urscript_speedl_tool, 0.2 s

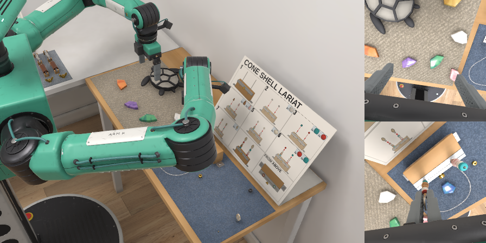R 49 893 927, 0 100 0, 5 -1 -100, 7. L -112 828 1120, 1 100 0, 51 0 -86, 110. Base. Camera 1025, 1 70 72, 100 -1 0

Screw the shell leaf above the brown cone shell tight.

speedl(in_tool([0.000, 0.000, -0.005, -0.03, 0.03, 1.97]), a=5) # right
rq_move(255) # right
speedl(in_tool([0.000, 0.000, 0.000, 0.00, 0.00, 0.00]), a=5) # left
rq_move(0) # left
set_base([0.000, 0.000, 0.00])
